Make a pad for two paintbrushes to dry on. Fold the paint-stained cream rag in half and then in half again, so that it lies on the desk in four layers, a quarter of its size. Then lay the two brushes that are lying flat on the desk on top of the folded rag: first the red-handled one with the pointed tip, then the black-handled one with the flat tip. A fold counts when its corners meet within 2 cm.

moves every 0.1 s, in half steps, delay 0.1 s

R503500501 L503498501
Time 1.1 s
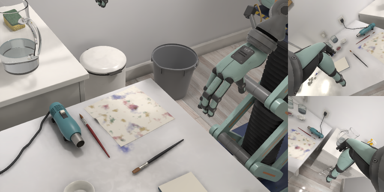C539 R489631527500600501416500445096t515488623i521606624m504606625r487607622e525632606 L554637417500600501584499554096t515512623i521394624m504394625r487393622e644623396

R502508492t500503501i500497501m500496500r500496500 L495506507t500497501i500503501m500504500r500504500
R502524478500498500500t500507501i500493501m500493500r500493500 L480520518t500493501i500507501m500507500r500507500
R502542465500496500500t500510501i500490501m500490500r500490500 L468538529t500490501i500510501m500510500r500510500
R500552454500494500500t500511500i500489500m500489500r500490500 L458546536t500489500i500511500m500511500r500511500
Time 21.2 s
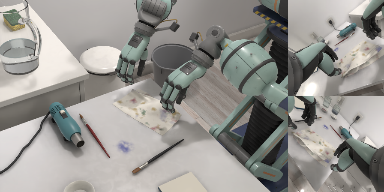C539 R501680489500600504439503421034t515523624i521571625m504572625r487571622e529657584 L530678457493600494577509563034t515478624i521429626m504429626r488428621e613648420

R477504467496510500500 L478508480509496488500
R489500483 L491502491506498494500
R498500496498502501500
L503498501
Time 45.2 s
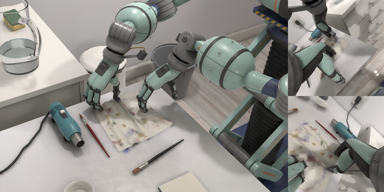C539 R483689471512599511427517434046t515516624i521577625m504577625r487578621e528652559 L523690476512599504594487531090t515506624i521401625m504401625r488400622e603639425

hold
Ri500502500
Lm499500501
L503504501501500497500
Rm500501501
hold
L505504502501502497500
R503504501 L514504501501504497500
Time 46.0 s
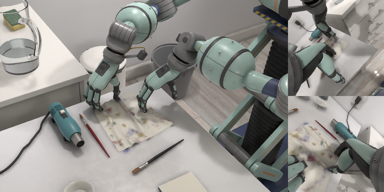C539 R483689472512599511427517434047t515516624i521578625m504578625r487578621e528652559 L523690476512599504594487531090t515506624i521401625m504401625r488400622e603639425

R504506503 L522506504501508497500
L526506506501510497500
Ri500501500 L528506505501512497500m500502501
L528506505501512497500m500503501
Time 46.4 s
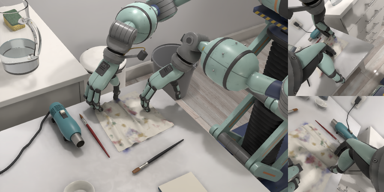C539 R483689471512599511427516434047t515516624i521579625m504578625r487578621e528652559 L526690477512599503596487526091t515506624i521401625m503399625r488400622e605639423

L528506505501512497500m501503501
Ri500500501 L527506504501510497500
L525506505501508497500m501504500
hold
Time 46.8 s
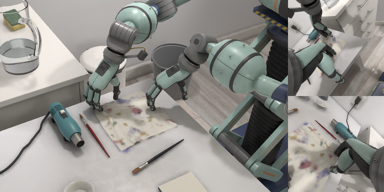C539 R483689471512599511427516434047t515516624i521578625m504578625r487578621e528652559 L531690477512599502598488518091t515506624i521401625m504399625r488400622e608640420

L508506502
Lm500503501
Lm500502501
R502500504t500502500i500496500m500498500r500498500 L503500501t500496500i500504500m500504500r500502500
R502484504i500497500r500495500 L503484501t500493500i500507500m500507500r500505500
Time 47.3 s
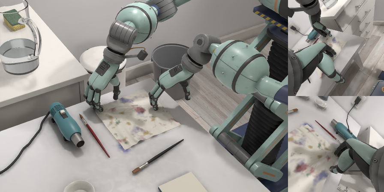C539 R483689472512599511427516434047t515516624i521577626m504578626r487578621e528652559 L533690477512599502598488516088t515505624i521401625m504402625r488401622e609640420

R504468503t501512499i500492499m500496499r500493500 L501466497t500490500i500510500m500510500r500509500
R509456504498500501500t500501500i500497499m500498499r500499500 L495456482500496500500t500489500i500510500m500510500r500510500
R516460509497502504500t500502500i500497500m500499500r500499500 L487462464499488503500t500489500i500511500m500511500r500511500
R524476514494504506500t501512497i500491498m500495499r500496500 L474476439498480505500t500489500i500511500m500511500r500511500
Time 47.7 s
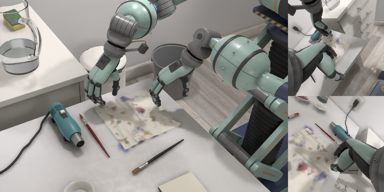C539 R484683472512599511427516434036t515522624i521571625m504575625r487573621e527650560 L532684475512599502597487519066t515494624i521412625m504413625r488410622e609637419

R528494519492504507500t500500501i500501500m500499500r500499500 L467490422497474506500t500489500i500511500m500511500r500511500e507494492
R529500521493504508500m500499500 L465496414498472508500t500498500i500503500m500503500e509494491
R529498521493504508500t499493501 L465496419498474508500t500489499i500506500m500502500r500507500
R528498519494504506500 L470496428498478508500t500501500i500501500m500501500r500501500
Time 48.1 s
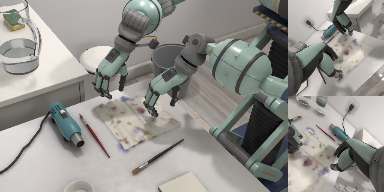C539 R489682475506600505424508436034t515523625i521571625m504573625r487572621e527653567 L524682458507600503593492537047t515485624i521423625m504423625r488422622e611634416

R522500515494504506500r500501500 L477498440497480506500t500497500i500505500m500505500r500503500
R517500511496502505500 L482498453497484506500t500499500i500501500m500501500r500503500
R514498509497502504500 L486498466497488504500t501482497i500510499m500504499r500503500
R510498506 L493498483t500499500i500501500m500501500
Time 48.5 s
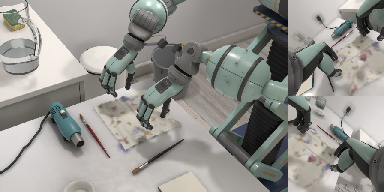C539 R494682478502600501422502437037t515521624i521572625m504573625r487573621e528656573 L518682445502600502587497550036t515478624i521428625m504426625r488427622e612634415

Lt500497500i500502500m500502500
Lt499507502i500496501
L504498503
R503502501 L504504503
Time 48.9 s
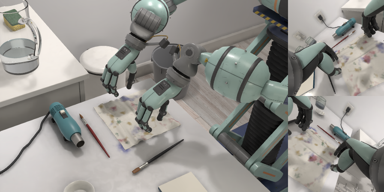C539 R494682478502600501422502438037t515521624i521572625m504573625r487573621e529656573 L517682444502600501586497550035t515478625i521428626m504428625r488427622e612634415

R504518500498502501500 L502524504499504503500t500501500
R505534502498504501500 L497540504497506504500
R507536501498504501500 L499542503
R505526502 L499530503499504503500e492514511
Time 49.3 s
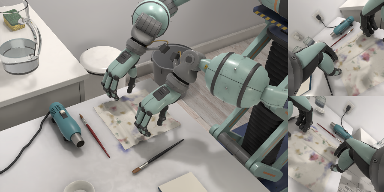C539 R494687478501600500421501439037t515521624i521572625m504573625r487573621e530659574 L517688444501600500588499548036t515479625i521427626m504428625r488427622e613637415

R505512502500502500500 L502516504
hold
L502498504
hold
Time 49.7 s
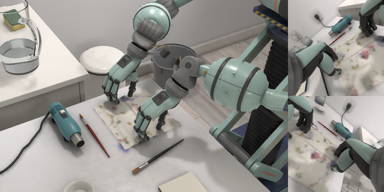C539 R495690478501600500420501440037t515521624i521572625m504573625r487573621e531660574 L517691445500600500588500547036t515479625i521427626m504428625r488427622e613638416

R501500502
R501502502 L503502501
R503506501 L503506501
R503506501 L504508503
